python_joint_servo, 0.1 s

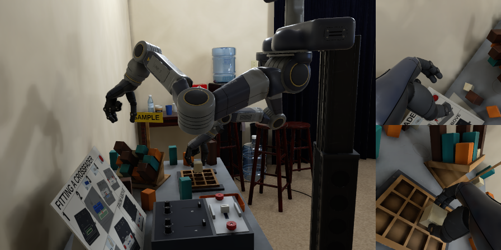R joints 93 34 -120 116 14 -62 25, 398 -160 916, 0 0 -100, 97 25 0, 32, tips 15 23 124, 24 70 125, 7 70 125, -10 43 56, -22 42 51. L joints 33 78 -60 85 53 -87 31, 600 151 1183, 0 1 -100, -99 15 0, 52, tips 15 -13 124, 24 -81 125, 6 -80 125, -10 -40 67, -21 -39 59. Torso joints 698. Base. Camera 209 1141 1378, 17 -96 -21, -99 -16 -4
right.servo_j([1.616, 0.592, -2.102, 2.021, 0.250, -1.075, 0.431])
right.gripper.move(0.032)
right.move_thumb(0.015, 0.023, 0.124)
right.move_index(0.024, 0.070, 0.125)
right.move_middle(0.007, 0.070, 0.125)
right.move_ring(-0.010, 0.043, 0.056)
right.move_little(-0.022, 0.042, 0.051)
left.servo_j([0.572, 1.362, -1.050, 1.485, 0.918, -1.517, 0.547])
left.gripper.move(0.052)
left.move_thumb(0.015, -0.013, 0.124)
left.move_index(0.024, -0.081, 0.125)
left.move_middle(0.006, -0.080, 0.125)
left.move_ring(-0.010, -0.040, 0.067)
left.move_little(-0.021, -0.039, 0.059)
torso.move(0.698)
base.move(0.000, 0.000, 0.000)

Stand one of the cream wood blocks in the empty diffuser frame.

right.servo_j([1.610, 0.642, -2.137, 1.982, 0.246, -1.005, 0.484])
right.gripper.move(0.017)
right.move_thumb(0.018, 0.052, 0.115)
right.move_index(0.022, 0.056, 0.121)
right.move_middle(0.006, 0.056, 0.120)
right.move_ring(-0.010, 0.043, 0.055)
right.move_little(-0.021, 0.041, 0.052)
left.servo_j([0.571, 1.361, -1.052, 1.484, 0.917, -1.516, 0.547])
left.move_index(0.024, -0.080, 0.126)
